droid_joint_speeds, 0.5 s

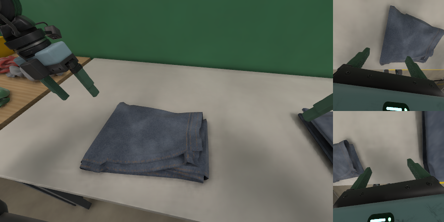R joints 143 67 -88 112 -73 93 50, 471 -311 1000, 13 18 -97, -1 -98 -18, 100. L joints 133 66 -78 109 -71 96 48, 472 305 993, 6 -25 -97, 0 -97 25, 100. Torso joints 320. Base. Head 10 45. Camera 221 14 1223, 70 12 -71, 17 -98 0

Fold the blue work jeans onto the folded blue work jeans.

[-0.07, -0.47, -0.05, 0.02, 0.03, -0.24, 0.43, 0.19, -0.10, -0.02, -0.04, 0.08, -0.06, -0.11, 0.05, 0.15, 0.001, 0.000, 0.000, 0.000, 0.00, 0.00]
